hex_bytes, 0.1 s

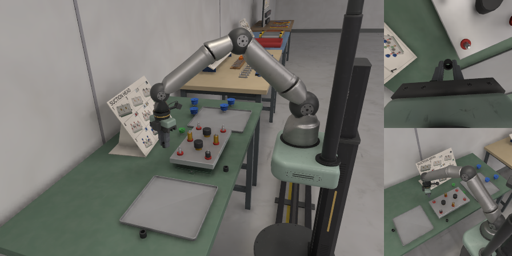R -145 588 1078, -1 100 0, 74 1 -67, 20. Base. Camera 700, -2 44 90, 100 5 0

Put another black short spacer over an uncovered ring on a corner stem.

87C8AE788800800800FFF800800800
